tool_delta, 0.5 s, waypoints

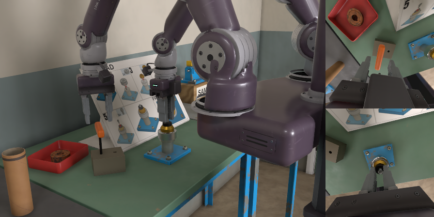R 5 328 1011, 1 100 0, 62 -1 79, 21. L -184 296 915, 1 100 0, 96 -1 29, 50. Base. Camera 456, -1 29 96, 100 2 0

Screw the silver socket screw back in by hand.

R500500500500500471500 L500500500 B500500500
